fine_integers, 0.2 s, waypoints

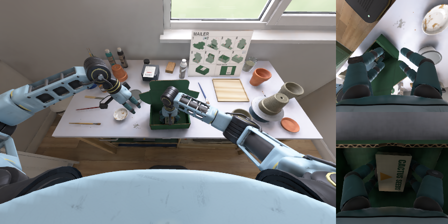R 435 -4 774, 0 0 -100, -6 100 0, 58, tips 19 -35 131, 19 40 131, -19 42 131, -19 -37 131. L 417 176 938, 2 -24 -97, 66 73 -17, 35, tips 18 25 131, 19 -26 131, -19 -25 131, -19 26 131. Base. Head 1 60. Camera 121 2 1394, 50 1 -86, 1 -100 0
43539,-434,77370,891,-31367,24,5849,1894,-3470,13074,1857,3999,13086,-1857,4241,13130,-1857,-3702,13096,41676,17615,93776,10652,28225,-3379,3453,1847,2520,13130,1857,-2553,13099,-1857,-2511,13094,-1857,2562,13109,0,0,0,116,10398

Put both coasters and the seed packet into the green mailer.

43532,-451,76712,889,-31395,-5,4403,1894,-3270,13074,1857,3699,13086,-1857,3941,13130,-1857,-3302,13096,41670,17629,93773,10651,28226,-3380,3436,1847,2542,13135,1857,-2512,13158,-1857,-2575,13165,-1857,2591,13133,4,8,-3,116,10398
